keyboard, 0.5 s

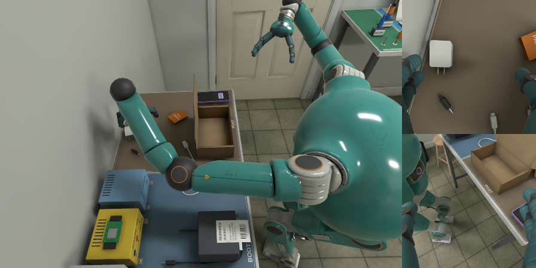R 255 532 850, -36 55 -75, -90 1 44, 126, tips 0 -75 146, 12 74 147, -12 74 147. L -269 661 655, -9 91 40, 97 -2 25, 115, tips 0 67 145, 12 -66 147, -12 -66 147. Base. Camera 763, -3 76 65, 100 5 0

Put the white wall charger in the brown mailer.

L> a4 f8 w11
